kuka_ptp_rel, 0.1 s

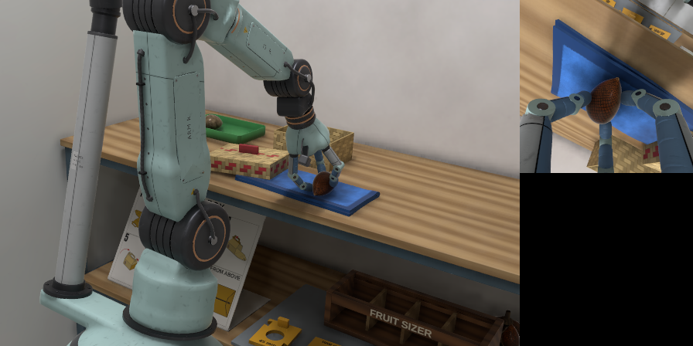R joints 4 -24 133 -9 34 -85, 360 -49 42, 40 -13 -91, 7 99 -11, 42, tips 0 -30 146, 25 13 146, -26 13 146. Torso joints 57. Base. Camera -813 -689 536, 78 53 -34, 57 -82 4

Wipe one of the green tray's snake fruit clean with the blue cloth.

PTP_REL {A1 -3.02, A2 1.77, A3 -1.50, A4 -6.49, A5 3.92, A6 6.47}
GRIP(27.8)
